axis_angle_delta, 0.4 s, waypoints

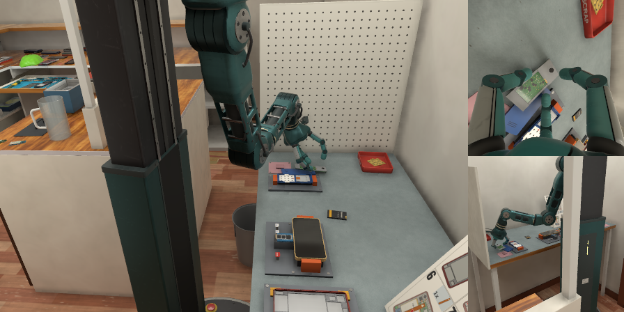R 256 412 37, 56 -2 -83, 55 -74 39, 54, tips 0 -35 153, 30 17 152, -31 18 152. Base. Camera 316 -682 629, -27 84 -47, 96 28 -4

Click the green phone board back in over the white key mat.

position: 0.0 -0.1 -0.5; rotation: 0.96 -0.23 0.16 0.1; gripper: 5.5; thumb: 0.0 0.0 0.0; index: 0.0 0.0 0.0; middle: 0.0 0.0 0.0
base: 0.1 0.0 0.0
